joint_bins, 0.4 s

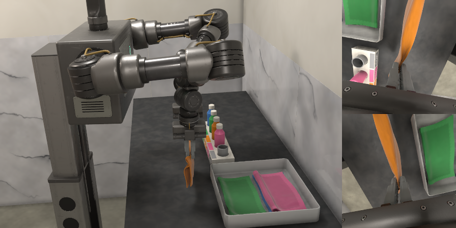R joints 98 7 -115 132 -67 -10 118, 340 -93 185, 0 0 -100, 100 5 0, 6. L joints 97 5 -114 132 -68 -10 127, 331 83 184, 0 0 -100, -100 -6 0, 5. Torso joints 841. Base. Camera 375 -1351 855, -7 92 -38, 100 5 -5

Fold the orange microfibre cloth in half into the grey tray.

128 128 128 128 128 128 128 16 128 128 128 128 128 128 127 0 128 128 128 119
